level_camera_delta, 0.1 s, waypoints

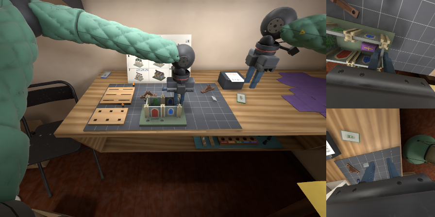R 359 281 493, 1 100 0, 1 0 -100, 34. L 70 384 490, 0 100 0, 100 0 0, 16. Camera 463, 0 65 76, 100 0 0

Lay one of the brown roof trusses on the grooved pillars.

R495505510500499501490 L499487500500501501500
